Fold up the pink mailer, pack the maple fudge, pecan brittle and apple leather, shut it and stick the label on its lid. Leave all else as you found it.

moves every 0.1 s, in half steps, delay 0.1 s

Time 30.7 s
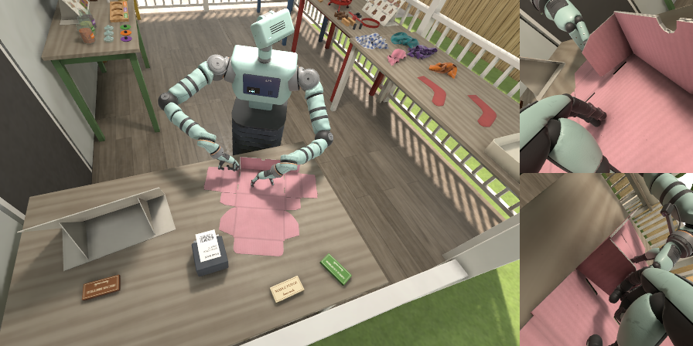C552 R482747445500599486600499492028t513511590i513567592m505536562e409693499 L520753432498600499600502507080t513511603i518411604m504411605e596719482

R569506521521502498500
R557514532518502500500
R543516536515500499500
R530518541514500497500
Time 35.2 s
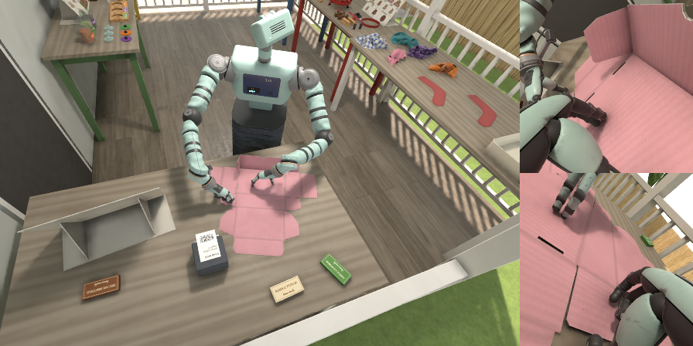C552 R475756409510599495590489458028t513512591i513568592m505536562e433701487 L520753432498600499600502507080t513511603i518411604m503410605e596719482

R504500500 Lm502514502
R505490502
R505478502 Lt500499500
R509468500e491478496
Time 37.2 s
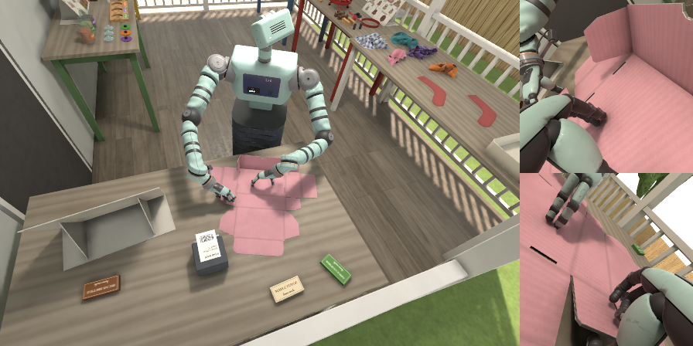C552 R478754408519598491589479459028t513511590i513568592m505536562e432702488 L520753432498600499600502507080t513510603i518411604m503410605e596719482

R532446502479500502500e462482508
R542444503476496501500e471480504
R554452504476490501500
R567468504477482503500
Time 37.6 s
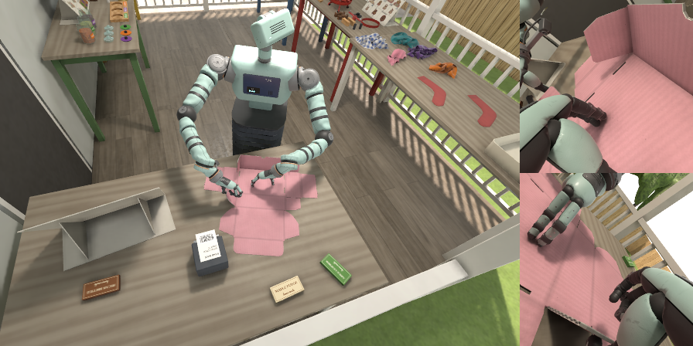C552 R486744408518596477590475464029t513511590i513568592m505536562e427699489 L520753432498600499600502507080t513510603i518411604m503410605e596719482

R573484503480478505500
R573504503488480506500
R568522501496482504500
R556534501
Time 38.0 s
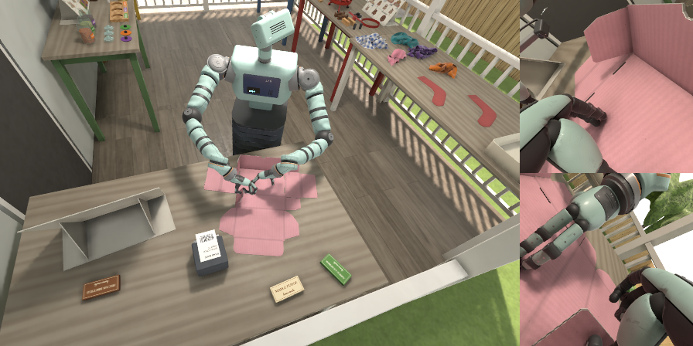C552 R504743408519593468595475484029t513511590i513568592m505536562e437701486 L520753432498600499600502507080t513510603i518411604m503410605e596719482

R542540499 Lm502513502
R527542500500500500500t499500500
R513534500
R492494502
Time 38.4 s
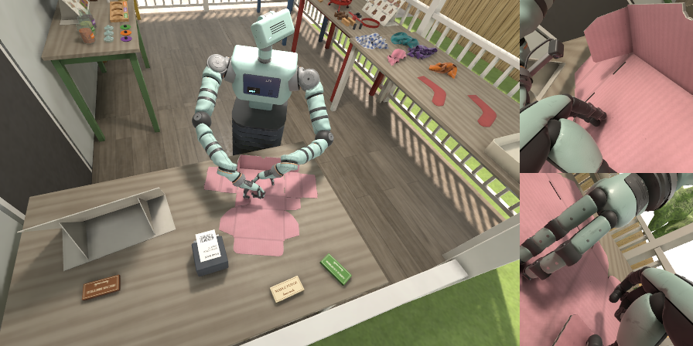C552 R510752408519593469596475485029t513511590i513568592m505536562e445705486 L520753432498600499600502507080t513510603i518411604m504410605e596719482

R470454502500502500500e456474498 Lm501513502
R446446500499508498500e437468505
R430454504503512496500t501500500e430478513
R426464513514508493500e438484515
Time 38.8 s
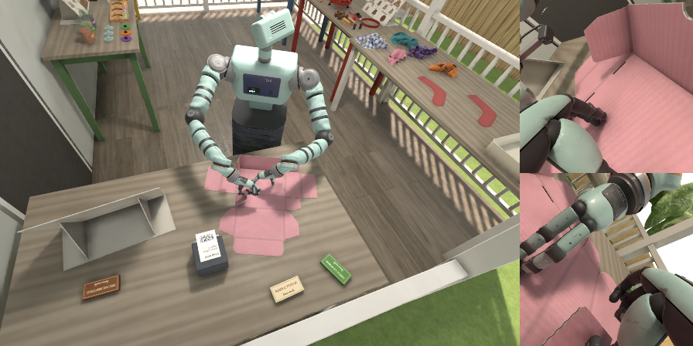C552 R500742409518593468594474479029t512511590i513568592m505536562e432699487 L520753432498600499600502507080t513510603i518411604m504410605e596719482

R428474525526504489500
R435478540530508489500
R442484554529514492500
R453494562522522495500
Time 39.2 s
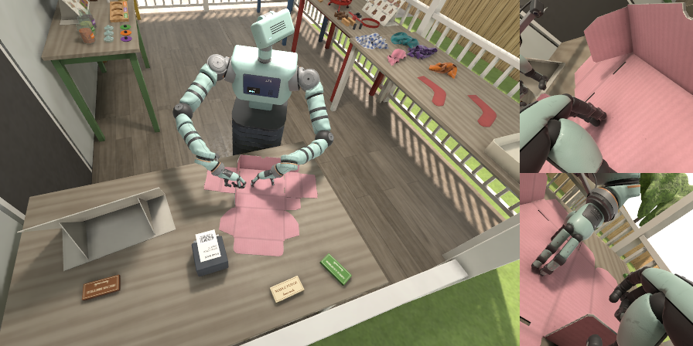C552 R487737416523596483591473469029t513511590i513568592m505536562e422697491 L520753432498600499600502507080t513510603i518411604m504410605e596719482

R463502568515530499500
R472504568508536503500
R478508567506536504500
R483510564506534504500
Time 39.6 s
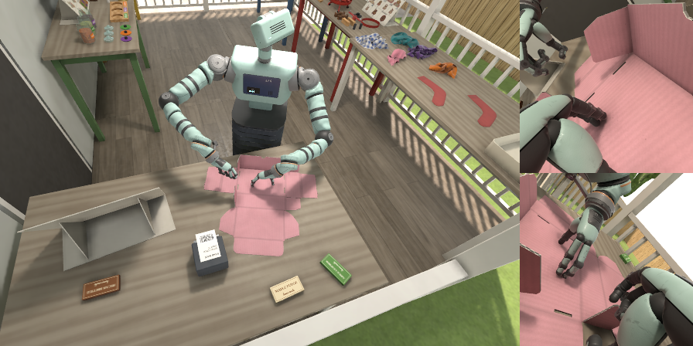C552 R478738431519597486580476445029t513511590i513568592m505536562e405691501 L520753432498600499600502507080t513510603i518411604m503410605e596719482

R486512565506534504500
R490518564506536504500
R493524557506536504500
R499530552507536505500
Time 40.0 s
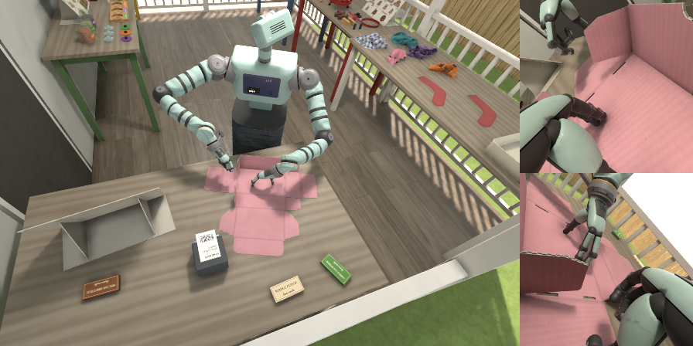C552 R475742447512598486561481423029t513511590i513568592m505536562e396690512 L520753432498600499600502507080t513510603i518411604m503410605e596719482

R505538545507536505500
R508550529507536505500
R508554516507532505500
R506534508504520503500
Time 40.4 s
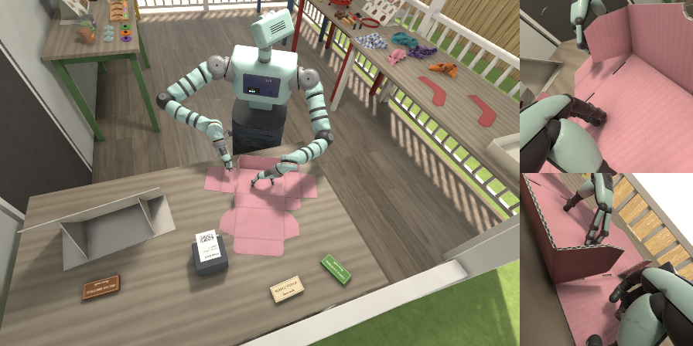C552 R476753454505599489539488409029t513511590i513568592m505536562e399702513 L520753432498600499600502507080t513510603i518411604m503410605e596719482

Lm501513503
hold
R500500500
hold
hold
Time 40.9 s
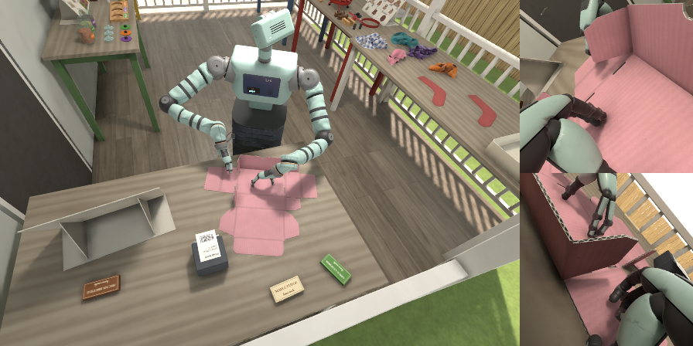C552 R476754454504599489536488407029t513511590i513568592m505536562e400704513 L520753432498600499600502507080t513510603i518411604m503410605e596719482

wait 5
Lm502513502
hold
hold
hold
Lm501512502
hold
hold
hold
R501508497503500501500
R501518493503498501500
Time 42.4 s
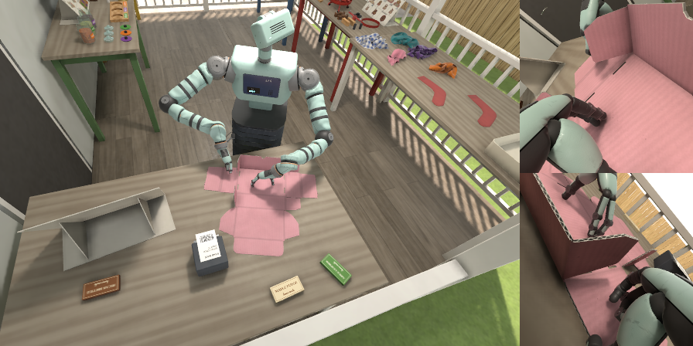C552 R476754454504599489536488407029t513511590i513568592m505536562e400704513 L520753432498600499600502507080t513510603i518411604m504410605e596719482

R502514490
R501504488 Lm501512503
R500504491
Rt499501500
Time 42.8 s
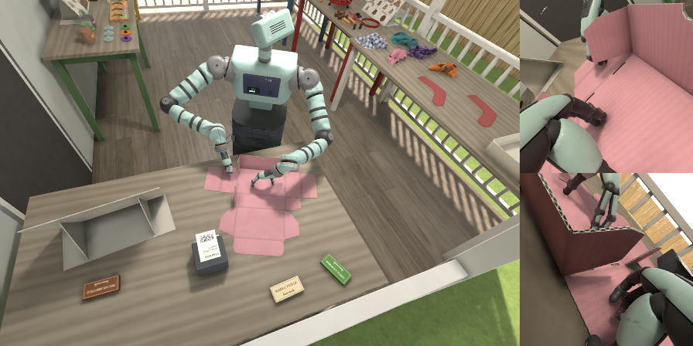C552 R476756452504599490537490408030t514510591i513568592m505536562e401704512 L520753432498600499600502507080t513510603i518411604m503410605e596719482

R500498496
R501494497t498502500
R502496504
R501502511
R500506509t498502499
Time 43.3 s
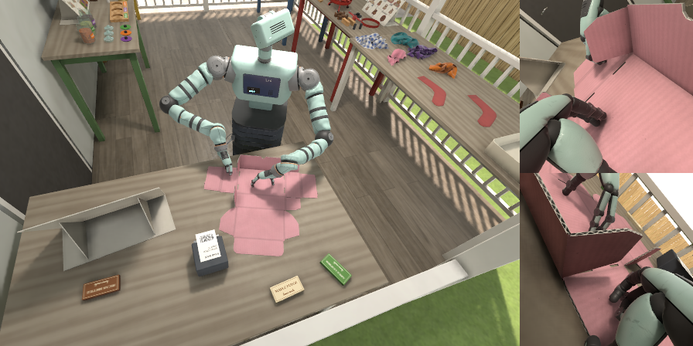C552 R476756453504599490537489408029t513511591i513568592m505536562e400704513 L520753432498600499600502507080t513510603i518411604m503410605e596719482

R500506500t500500499
R501506493
R500504487t501499500 Lm502513502
hold
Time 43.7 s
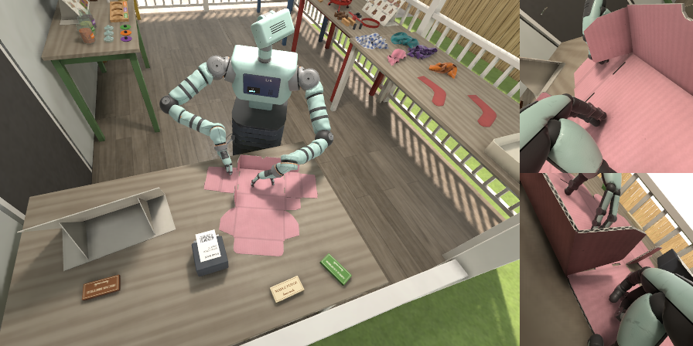C552 R476756453504599490537489408028t513512590i513568592m505536562e401704512 L520753432498600499600502507080t513510603i518411604m503410605e596719482

R501502493
R504488494
R507474496497500499500t499501500
R512464496494500496500
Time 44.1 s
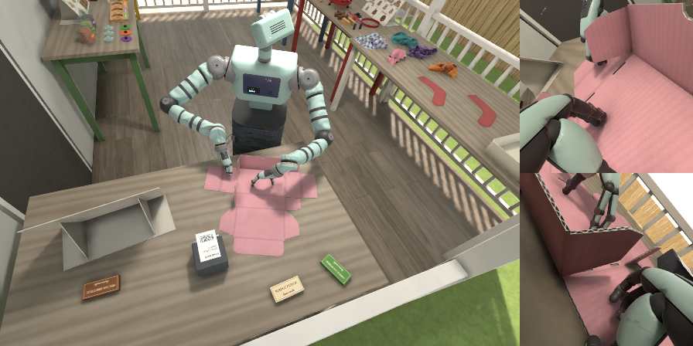C552 R476754452504599490537489408030t514509591i513568592m505536562e400703512 L520753432498600499600502507080t513510603i518411604m503411605e596719482

R516462496492500497500t499503499e501488493
R521464496492500497500e504490489
R524466495491500496500
R528470497491500496500
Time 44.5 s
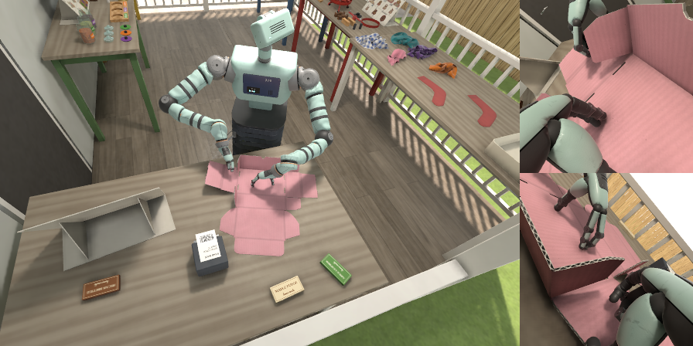C552 R480747451506599484536483408028t513511591i513568592m505536562e401702510 L520753432498600499600502507080t513510603i518411604m504411605e596719482

R524476499492500497500t500499500 Lm501511502
R507492501497500499500t500499500
R491508500503500501500
R485516501505500502500
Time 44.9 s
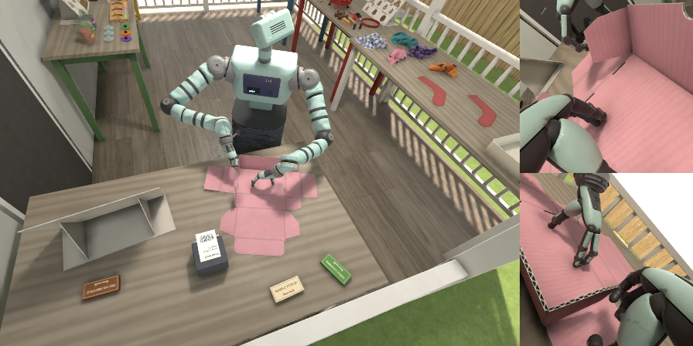C552 R483743451508598480536479409028t513511590i513568592m505536562e402703509 L520753432498600499600502507080t513510603i518411604m504411605e596719482

R482514505505500502500 L508510503503498492500m501510503
R485500519503496501500 L520480508503486492500
R492480533500490500500 L534444514502476495500
R501452533500480500500 L546418524496478497500m500499500
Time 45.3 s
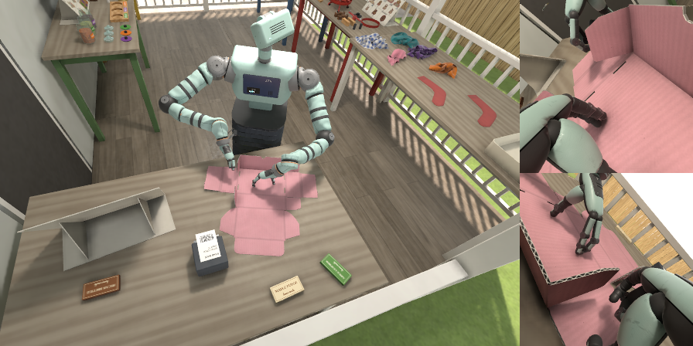C552 R479745454507598484538482409029t513511590i513568592m505536562e398700513 L523750433500600499599500515080t513510603i518411604m505419608e601717482

R509432522497472499500 L558416536495486498500m499492498
R518430509497470499500 L567426544495498498500m499491498e573464524
R524438499499472498500 L572436549495508498500m499494498e572466531
R517464498499482498500 L569444548495510498500e569462535
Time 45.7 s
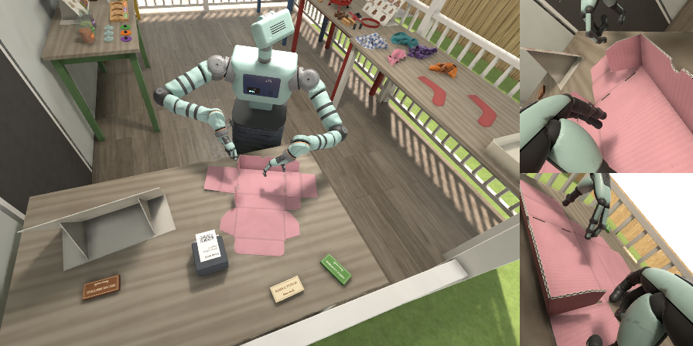C552 R481733458510598483553480418029t513511590i513568592m505536562e396691512 L534734440501600495597500523080t513510603i518411604m504413606e614711486

L560452544495508498500e559464533
L534470528499506498500e532478520
L512490510
hold
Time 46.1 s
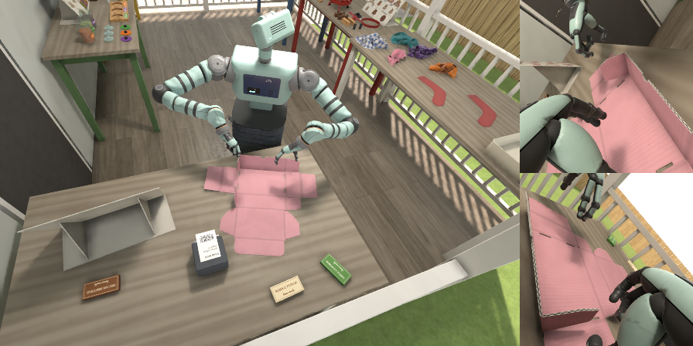C552 R483728457512598484560480422029t513511590i513568592m505536562e396687511 L547724448501600490599500517080t513510603i518411604m503411605e626704492

hold
hold
hold
hold
hold
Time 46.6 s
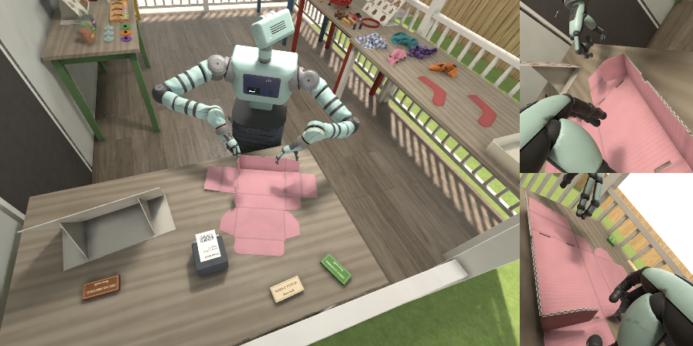C552 R483729457512598484560480422029t513511590i513568592m505536562e396687511 L547725448502600492599500517080t513510603i518411604m503411605e626704492

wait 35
R486528503503512501500 L474520484503496501500
R473560500506524504500 L445542463505492502500
R470578493506528504500 L429552453507490501500
R472586489506526504500e511550508 L425556453507490501500
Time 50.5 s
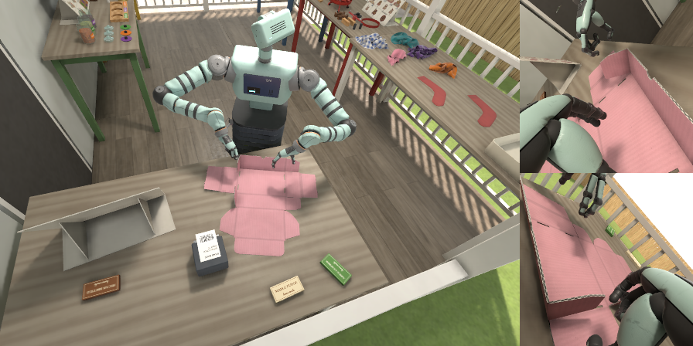C552 R480735457510598486553483417029t513511590i513568592m505536562e396692513 L541729444501600494598500519080t513510603i518411604m503411605e620707488

R482582487507522505500 L426562457505498502500
R491568487507516505500 L433568465503508501500
R496538493504508503500 L448566477500516500500
R499510498 L462560488499520498500
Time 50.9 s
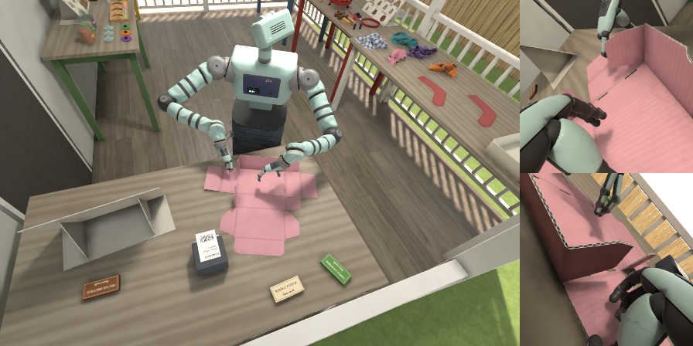C552 R476755454504599491538490408029t513511590i513568592m505536562e399703513 L524746433501600501598499518080t513510603i518411604m503411605e599716481

L480546497499514498500
L494530501
L499520503
Lm500498501
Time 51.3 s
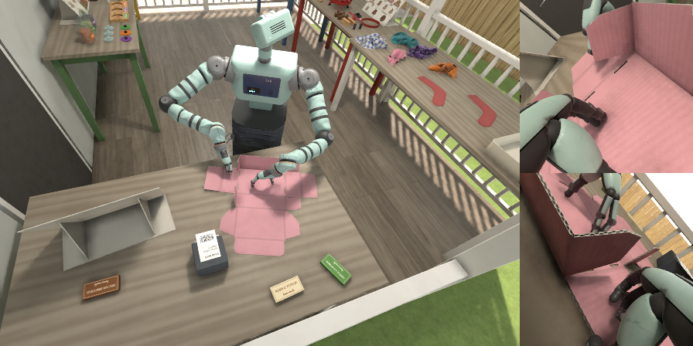C552 R476755454504599490537489408029t513511590i513568592m505536562e400703513 L520753432501600500599499510080t513510603i518411604m503412604e595718481

hold
Lm501498502
Lm500497502
L501516502501500493500
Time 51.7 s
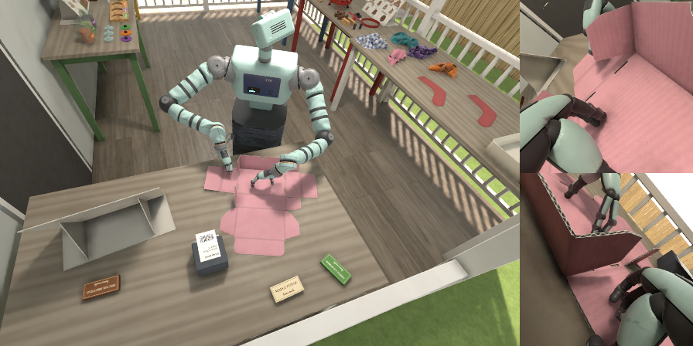C552 R476755454504599490537489408029t513511590i513568592m505536562e400703513 L520753432499600499599501511080t513510603i518411604m503412604e596719481

R499498498 Lm500496502
hold
R497498499 Lm500495502
hold
hold
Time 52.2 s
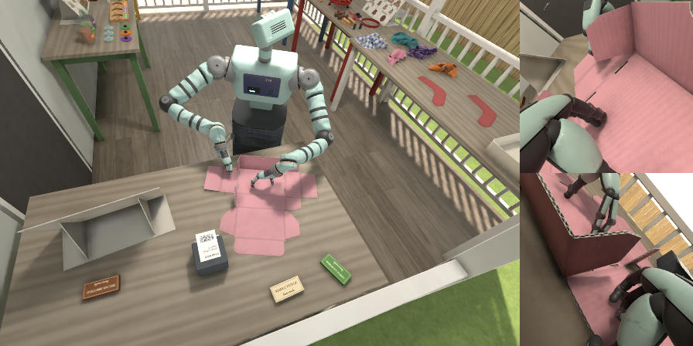C552 R476755454504599490537489408029t513511590i513568592m505536562e399703513 L520753432499600498599501511080t513510603i518411604m504412605e596719482

Lm500494501
hold
hold
Lm499493500
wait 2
R500506496
R503514492500502500500 Lm499493499
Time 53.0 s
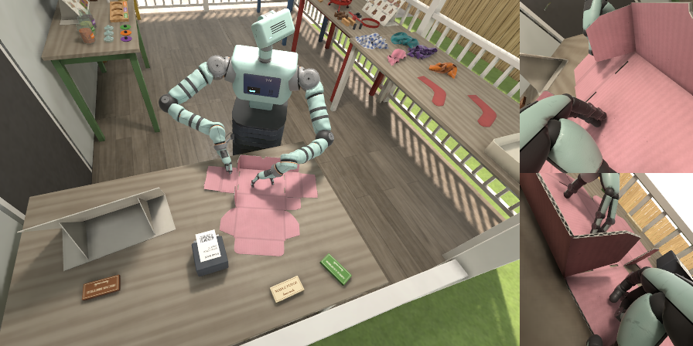C552 R476755454504599490537489408029t513511590i513568592m505536562e399703513 L520753432498600498599502511080t513510603i518411604m504412606e596719482

R502510490 Lm499492499
R499504489
hold
R499502494
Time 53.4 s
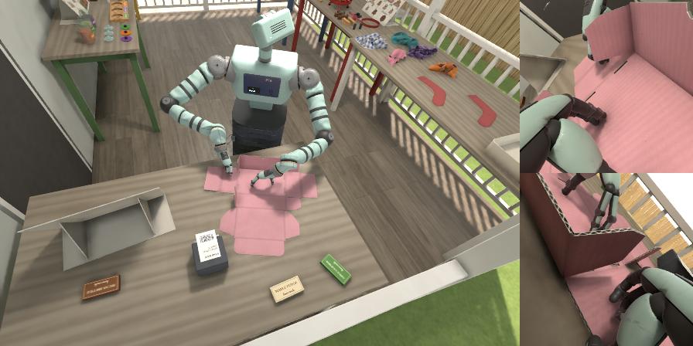C552 R476756452504599490537489408029t513510591i513568592m505536562e401704512 L520753432499600498599501511080t513510603i518411604m503407605e596719482

R500490496t500501500 Lm500497501
R503478496 Lm500498501
R507472496496500497500 Lm500499501
R510470497492500497500 Lm500501501
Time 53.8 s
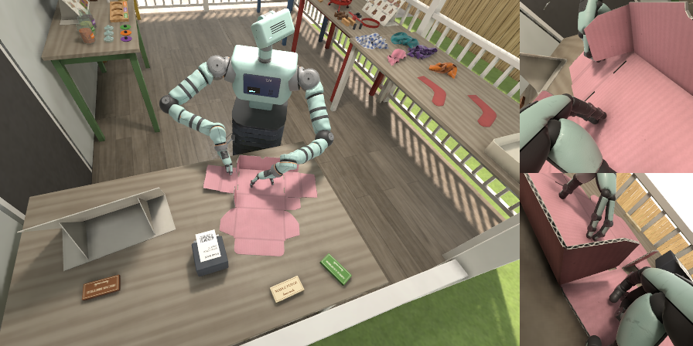C552 R477752452505599489536488408030t513510591i513568592m505536562e400703512 L520753432499600498599501511080t513511603i518411604m503406604e596719482

R512470496492500497500t500502499 Lm500502501
R514470497494500496500 Lm500503502
R516472496492500497500t500503499
R521474496492500497500 Lm501504502
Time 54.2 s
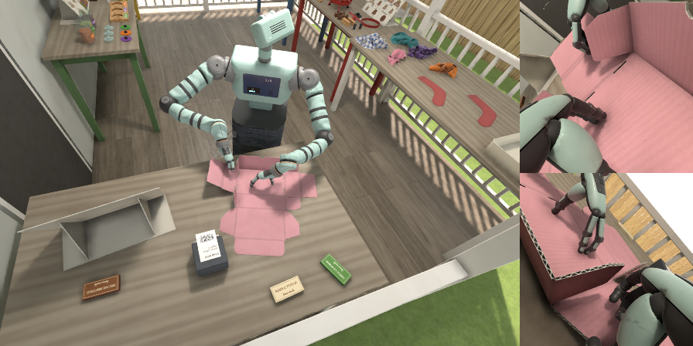C552 R480746451507598483536482408030t513509591i513568592m505536562e401702511 L520753432499600498599501511080t513511603i518411604m503406604e596719482

R523478497494500496500t500504498 Lt500499500m501505502
R522480495494500496500 Lm501506502
R513488495 Lt500498500m501507502
R507496496 Lt500498500m502507502
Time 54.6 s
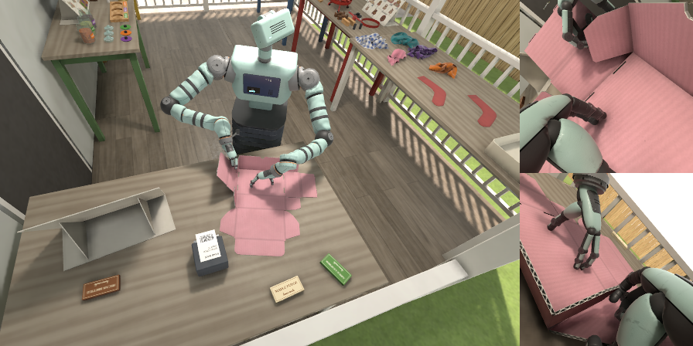C552 R483743451509597479536478409029t513511591i513568592m505536562e402703510 L519753432499600498599501511080t513510603i518411604m502406604e596719482

R503498496 Lt501497500m502508503
Lm503509503
Lt501497500
Lm503510503
Lm503511503
Lm503512503
L504516503
Rt499502498 Lm503513503
Lm503514503
Lt499499501
Lm503515503
hold
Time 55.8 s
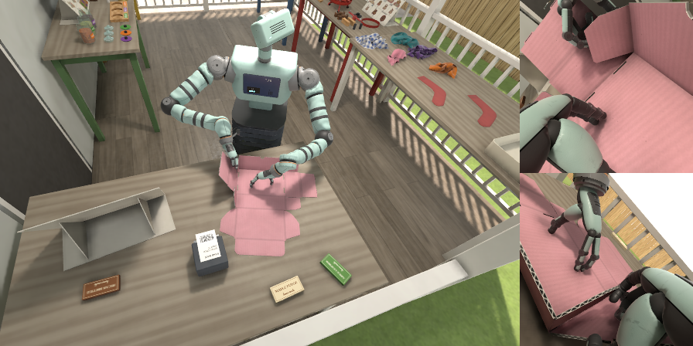C552 R484743451509597479535478409028t513511590i513568592m505536562e403704509 L519753432499600498599501511080t514506603i518411604m503407605e595719481

Lm504516502
hold
Rt498502499 Lm504516502
Lt499499500m504517502
hold
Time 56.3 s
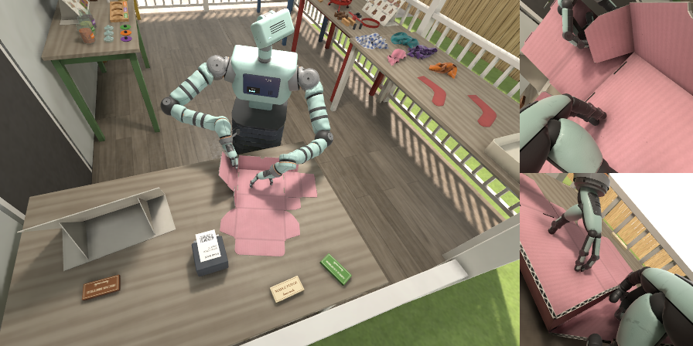C552 R484743451509597479535478409028t513511590i513568592m505536562e403704509 L519753432499600498599501511080t514507603i518411604m503408605e595719481

hold
Lm503517503
Lt499499500m503517503
hold
R496502496501498502500e496488497 Lm503518503
R489508496504496503500
R487512496504496503500
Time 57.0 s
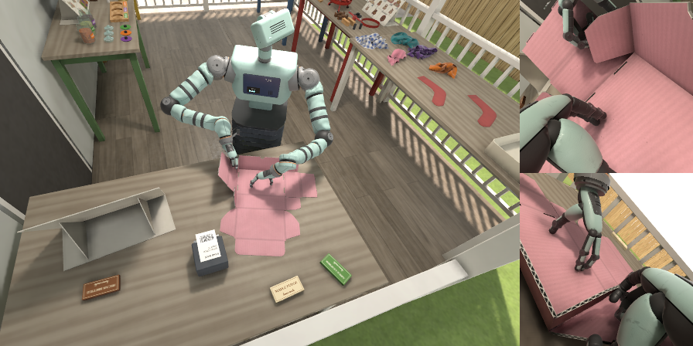C552 R483743451509598480536478409028t513511591i513568592m505536562e402703509 L519753432499600498599501511080t513506603i518411604m504409605e595719481

R485514496504498503500 Lt500503500m503518502
R487514497505500502500t498501499 Lt500504500
R488514499505500502500 L509512504t500504500m503518502
R488498513504496503500 L522484509504490494500
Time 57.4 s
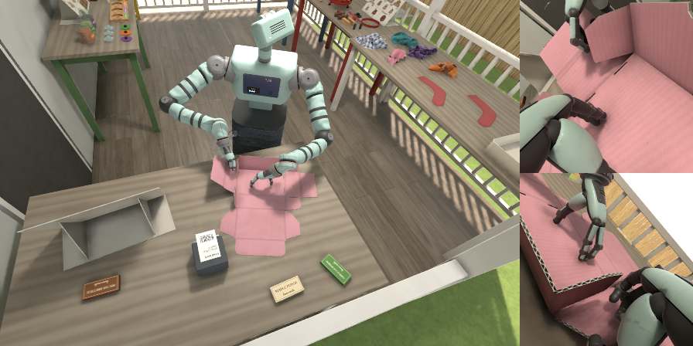C552 R480746451508598483538482409028t513511590i513568592m505536562e401701511 L519753432499600498599502511080t513508603i518411604m504410605e595719481

R492476529498490501500t499501499 L536448513502478495500m501517502e540482504
R499450530497482499500t501499500 L548420523498480496500m500499500
R506428521497474499500 L558416536496486497500m499489499
R516426510496470497500 L567426544495496498500m499487499
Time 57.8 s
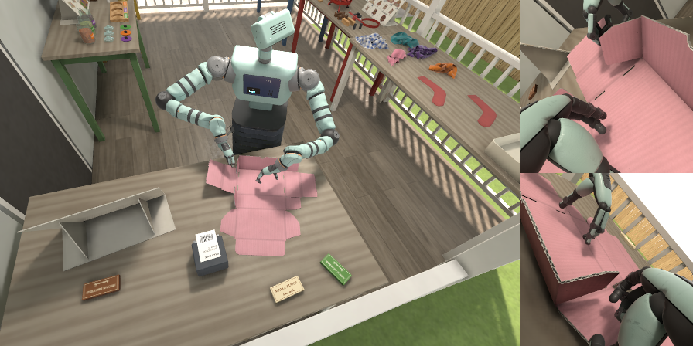C552 R479739456509598484547482414027t512512590i513568592m505536562e396693513 L528741435501600497597500524080t513511603i518411604m506424607e608713484

R524436499496470497500 L573436551495506498500m498489498
R519460497499480498500 L570444550495510498500
L561450545495510498500
L538468530496508497500
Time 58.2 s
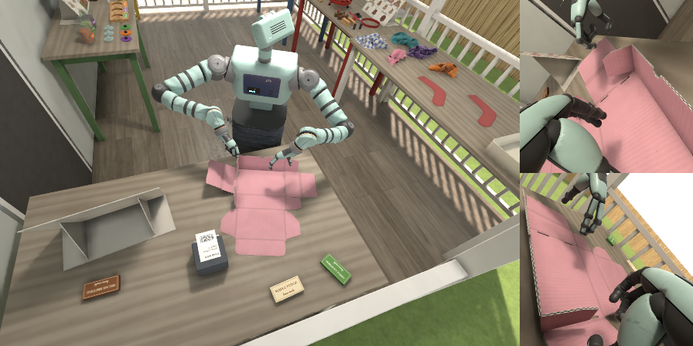C552 R483728456513598484561480423028t512512590i513568592m505536562e395686511 L543727445501600492598500521080t513510603i518411604m504411605e624705491

L513488512m499499500
hold
hold
R501498502
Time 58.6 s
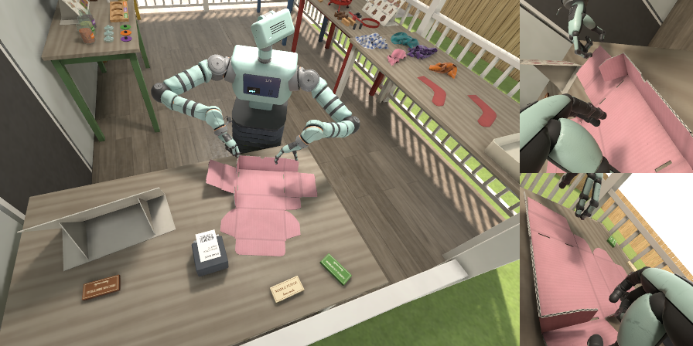C552 R482728456513598484561480423028t512512590i513568592m505536562e395686511 L546724448502600490598500519080t513511603i518411604m503410605e626703492

L502498504
hold
R502500504
hold
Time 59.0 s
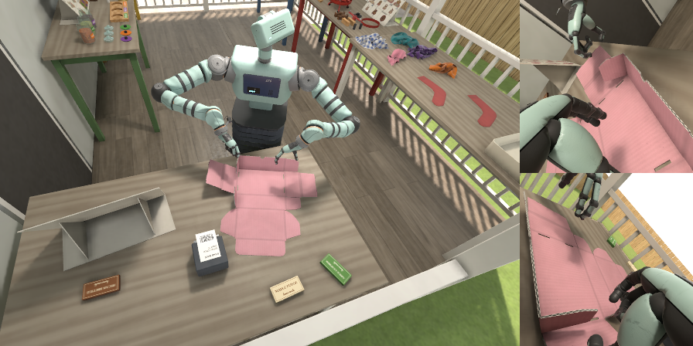C552 R482728456513598484561480423028t512512590i513568592m505536562e395686511 L546724448502600491598500519080t513511603i518411604m503410605e626703492

hold
R499498503
Rt501497503i500505502m500501503
Rt502487509i500518504m499507516
Rt502475509i502531502m498534533
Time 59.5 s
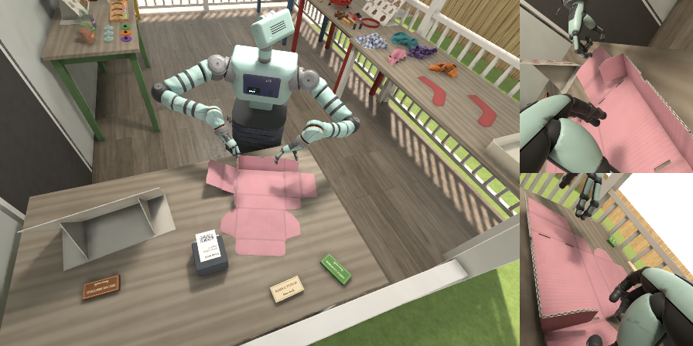C552 R483728456513598484561480423035t513508594i513573594m505537567e395686511 L546724448502600491598500519080t513511603i518411604m503410605e626703492

Rt500466500i504536496m499563528
Rt499468491i505525494m499564514
Ri503513495
Rt499491492i502504498m500520494
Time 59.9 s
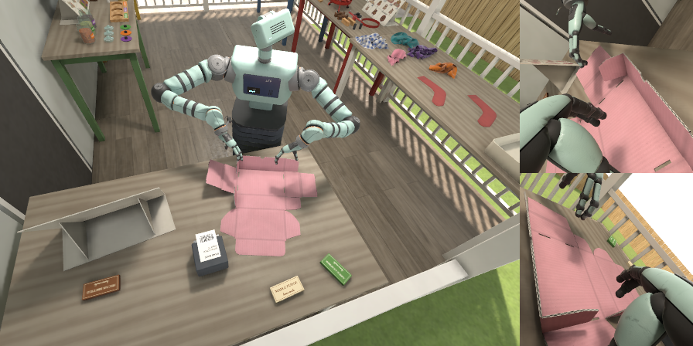C552 R483728456513598484561480423081t513471592i517609591m503602595e395686511 L546724448502600491598500519080t513511603i518411604m503410605e626703492

Rm500509495
Rm500505497
Li499500500m500505500
Li498500500m500524497
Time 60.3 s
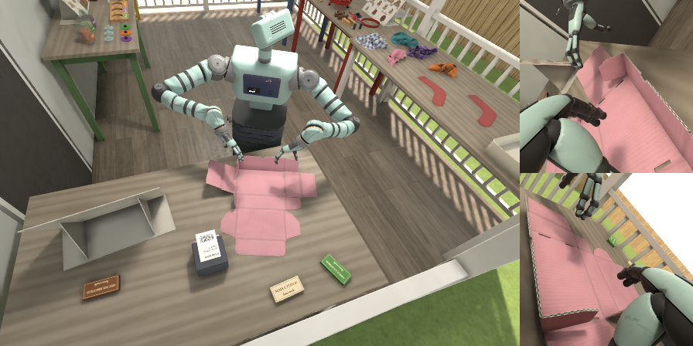C552 R483728456513598484561480423081t513469589i518610590m503611591e395686511 L546724448502600491598500519080t513511603i518411604m503411605e626703492

Li496500500m501546481
Li496500500m502546466
Lm502529461
Lm501511474
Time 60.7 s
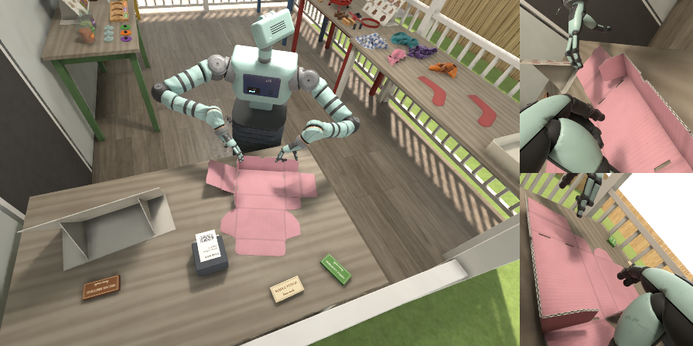C552 R483728456513598484561480423081t513469589i518610590m503611591e395686511 L546724448502600491598500519061t513511603i513411604m505461575e626703492

hold
Lm500501496
R504498500t500502502i500497502m500498502 L504500503t500498501i500502501
R529498483503492505500t500507506i500492506m500492506 L530506519496504500500t500493501i500507500e522510529
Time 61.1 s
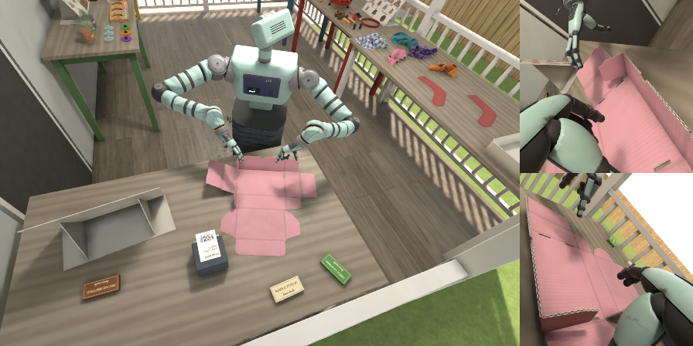C552 R483728456513598484561480423081t513469589i518609590m503611591e396686511 L546725448502600491598500519060t513510603i513412604m505464563e626703492

R558498464507482510500t500511509i500488509m500488509 L559516537491508500500t500490498i499512494
R579496453510476511500t500510508i500489509m500488509 L580524547488512499500t500488494i500513490
R588494449510474511500t500507505i500488508m500488508 L585526553484514499500i500511487
R590496448509474513500t500504502m500489506 L567532558477512498500i500503493e543520612
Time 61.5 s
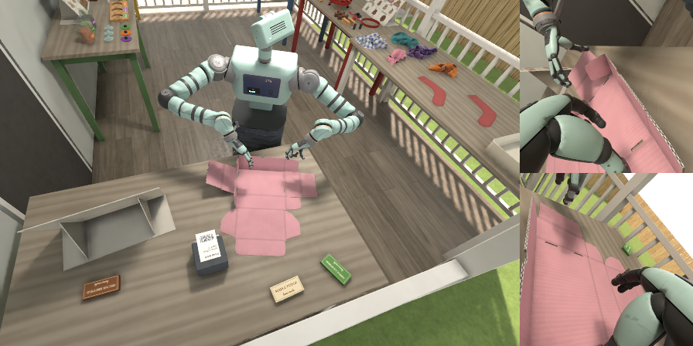C552 R496728447508599492572489432081t513479598i518599599m503599600e406685499 L560729456501598483599501512040t513498602i513427598m505464562e635704505

R589500446509474513500t500505502i500492504m500494503 L546536555468510498500t497501492i500503495e522540614
R578524454507478510500t500506503m500496502 L527534549465508497500i500502498e506550609
R561552465505482506500t500507504 L513534543462506497500t499501488
R534574478502490504500t500501500i500495502m500497501 L503540532462504497500t499499493
